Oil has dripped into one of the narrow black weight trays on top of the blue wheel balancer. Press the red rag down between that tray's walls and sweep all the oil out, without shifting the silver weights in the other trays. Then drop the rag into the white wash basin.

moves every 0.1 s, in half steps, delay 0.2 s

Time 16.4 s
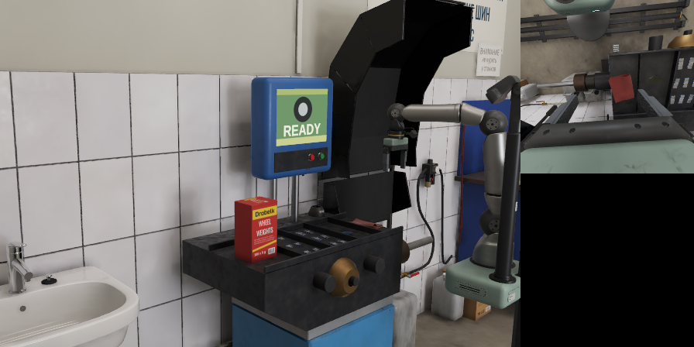C510 R639593790500600500426500433110e720541751

hold
R498504500500496500500
R494510500500490500495
R486516503500482500500
R482524503500474500493
R478530503500468500500
R476534504500464500497
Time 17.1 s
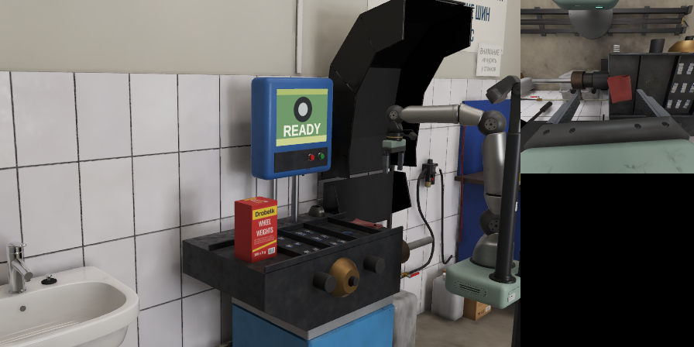C510 R636596791500600500435500424101e717541752

R476534506500464500500
R476534506500464500496
R474534506500464500500
R474534504500464500496
R476532506500462502500
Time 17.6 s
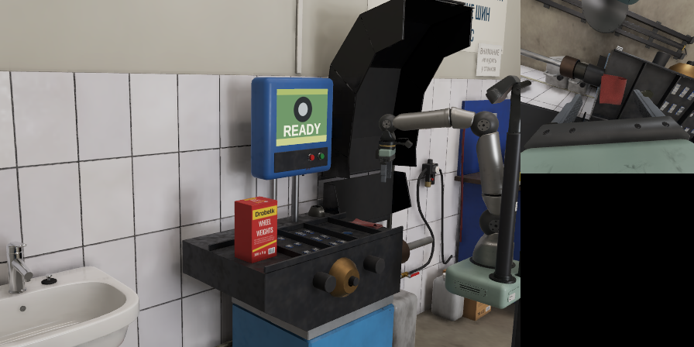C510 R629606792500600500465500406094e711542754

R476534506500462500497
R476534506500464500500
R474534504500464500496
R476532504500464502500
R474534506500464500496
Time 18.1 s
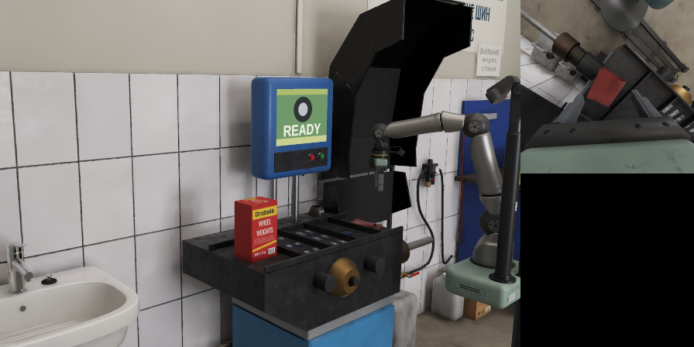C510 R623614794500600500497500400084e705544756

R476534506500464500500
R476536504500464500496
R476534504500464502500
R474534506500462502497
R474534506500464500500
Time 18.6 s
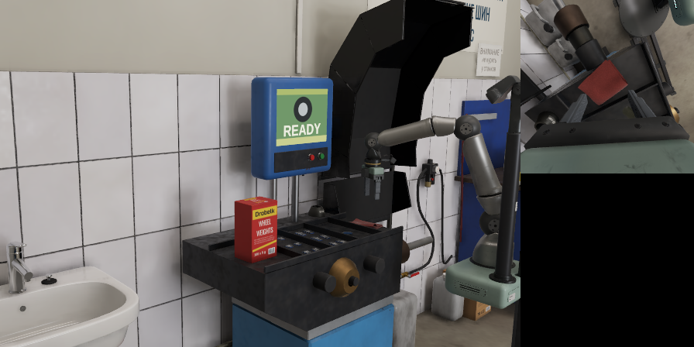C510 R616625795500600500535500406075e697547760

R474534506500464500500
R470538506500464500500
R468542506502464500500
R464544506502464500500
R464542506500468500497
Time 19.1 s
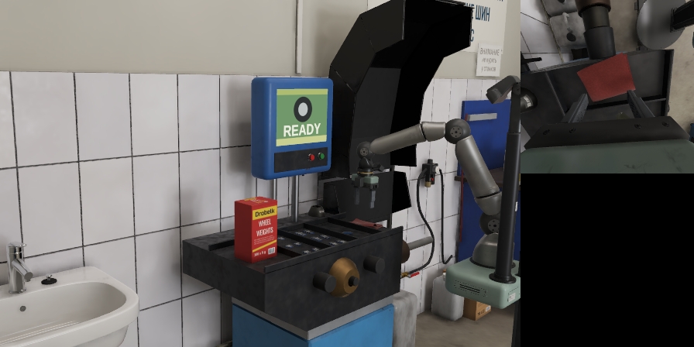C510 R608635797500600500566500425072e689551765

R470536508500476502497
R478526505500482502500
R486514501500490500500
R494508500500496500500
hold
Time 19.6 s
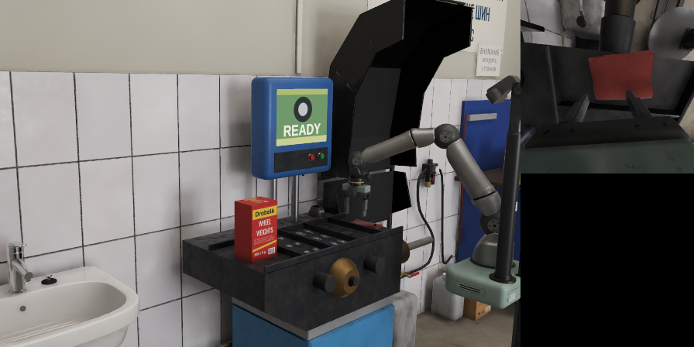C510 R601643798500600500580500440069e682555769

hold
R500502500
R498514498
R498528494
R500536494
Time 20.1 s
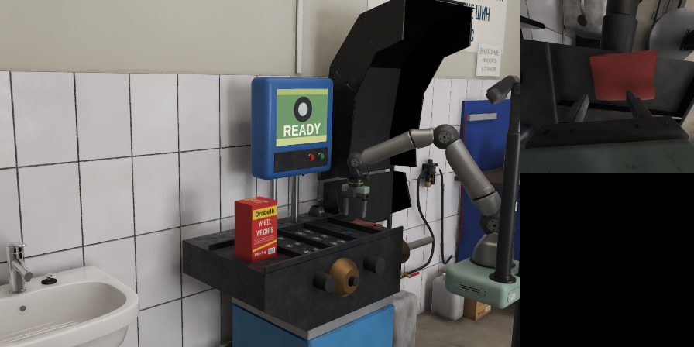C510 R601644798500600500581500441069e681556769

R500534496
R498530500
R500526500
hold
R500512500
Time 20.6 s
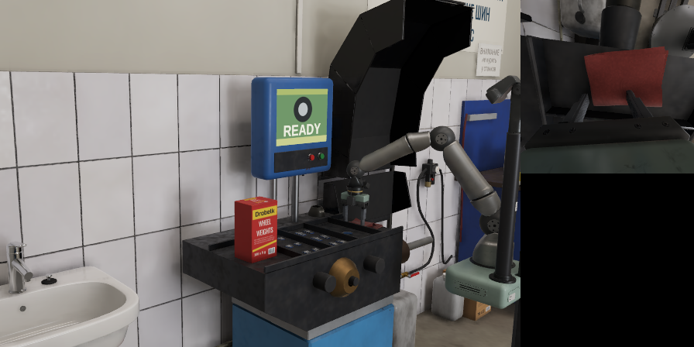C510 R600653797500600500581500441070e679558770

R500512500500500500500
hold
R500512502500500502460
R500510502502500502460
R500508500502500502460
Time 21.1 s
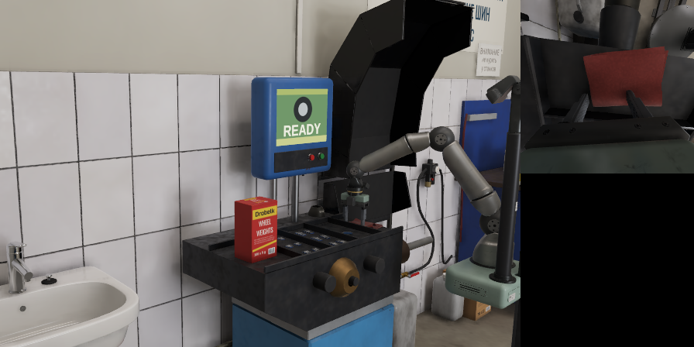C510 R600653797500600499581499441068e678558771

R498508500502500502490
R500508502502500500490
R500508500502500500490
R500508500500500502490
hold
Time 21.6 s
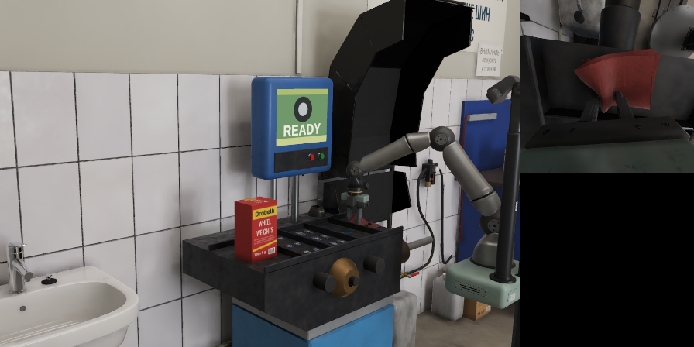C510 R600653797501600500581499441030e678558770

R498510502500500500490
R498510502502500500490
R500510502502500500491
R500510500500500500491
R500510500500500500492
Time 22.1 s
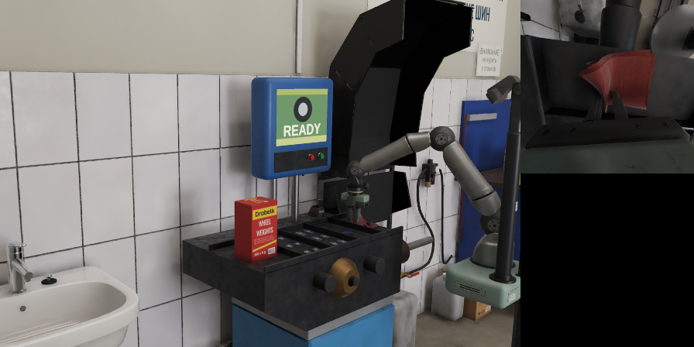C510 R600653797500600500581500441017e678558770

R500510500500500500494
R500510500500500500495
hold
hold
R502492498500502498500
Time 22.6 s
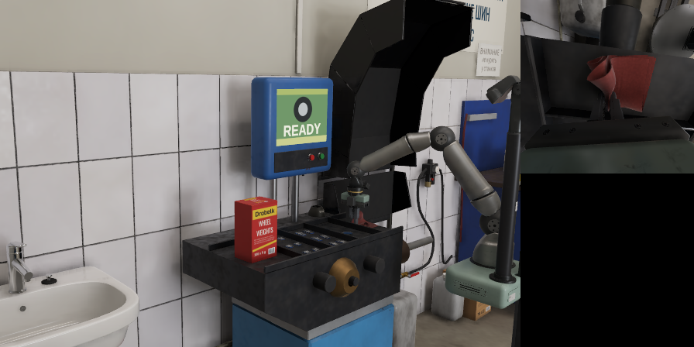C510 R600653797499600500581500441008e679558770

R502470494
R501440490500504500500
R501418486500506500500
R495408478500506500500
R486408469500508500500
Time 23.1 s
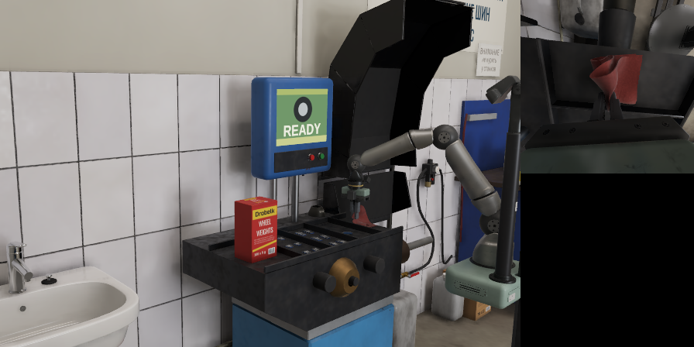C510 R600644795500600500579500439008e681556769

R467432450500512500500
R446462433500512498500
R431488426500512498500
R429506428500514500500
R436532446500512500500
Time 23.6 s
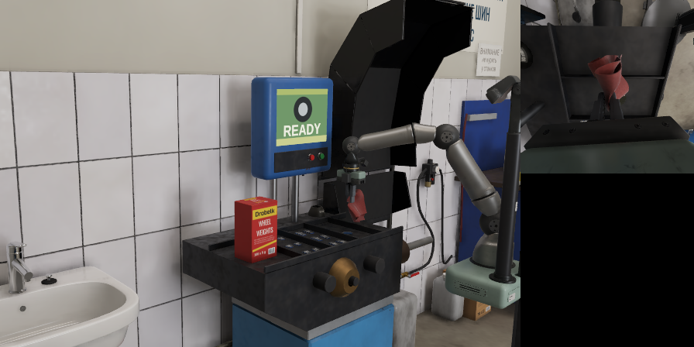C510 R589625780501600500572499430008e677557763

R444556470500508500500
R457570493
R470572506
R477572514
R479570513
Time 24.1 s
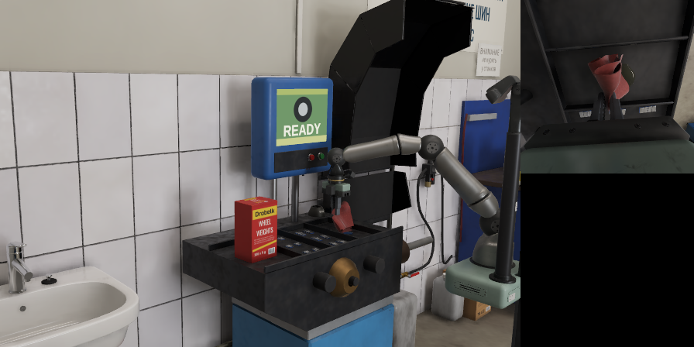C510 R576640773501600500567499426008e664567762

R483556511
R489538509
R494520504
hold
hold
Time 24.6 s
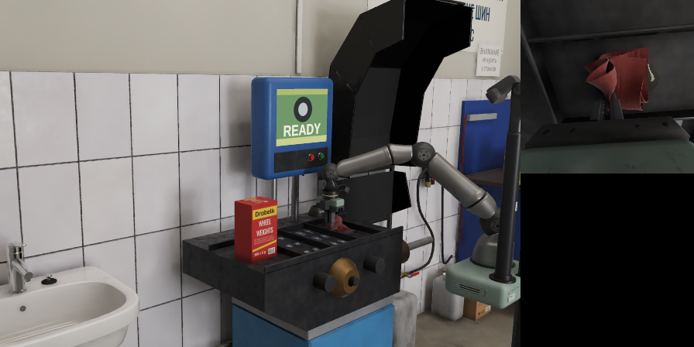C510 R572653776501600500567499426008e658573764

hold
hold
R504506496
R511506487
R519508479500500500500
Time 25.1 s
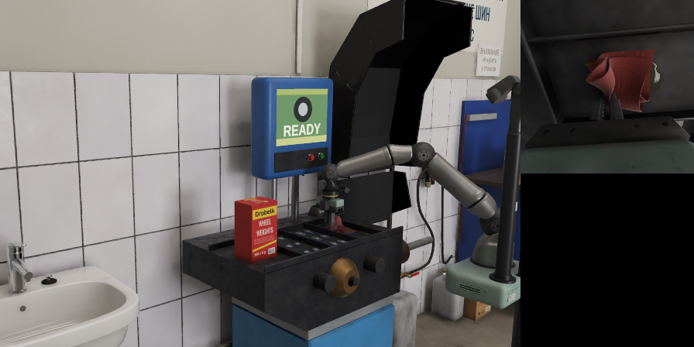C510 R572653776501600500567500426008e658573764

R522508474
R522508474
R522508474
R524508474
R524508474
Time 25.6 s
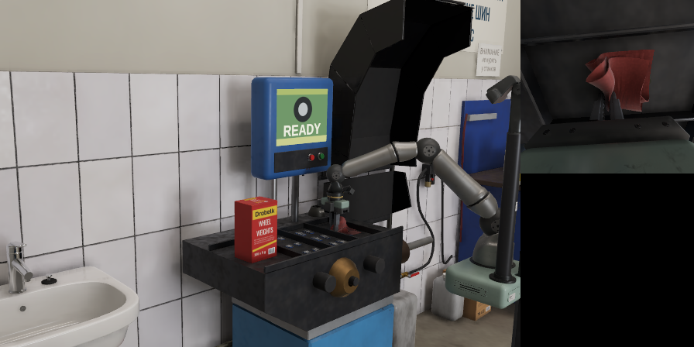C510 R576653771500600500567500426008e662569762

R525508476
R523508476
R522508474
R522508474
R524508474
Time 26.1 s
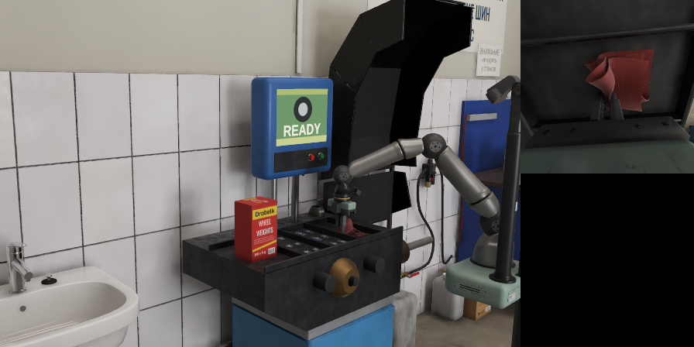C510 R582653764500600500567500426008e668563758

R525508476
R527508480
R529508488
R522508501500500500500
R511508515
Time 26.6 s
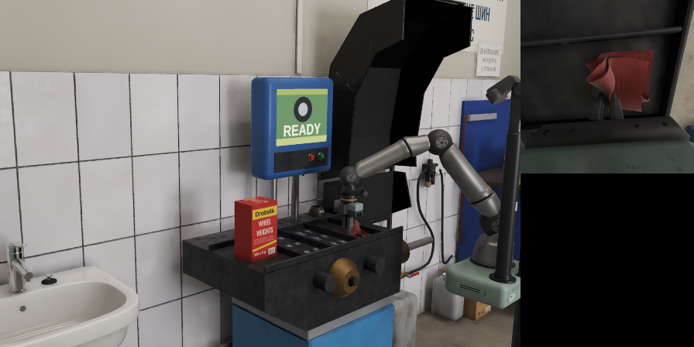C510 R589653759499600500567501426008e672559756

R498508524
R488508527
R482508527
R482508525
R480508525
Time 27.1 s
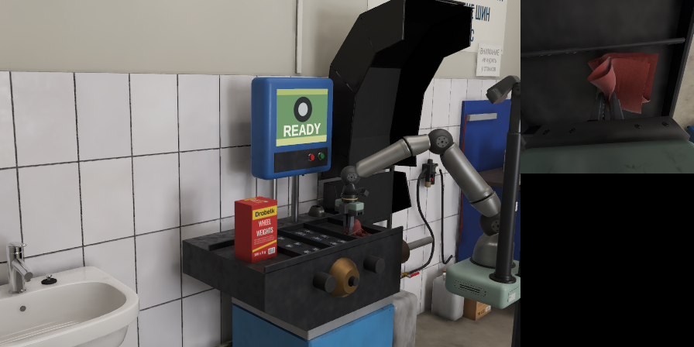C510 R588653763499600500567500426008e672559758

R480508525
R480508525
R480508525
R478508526
R480508525
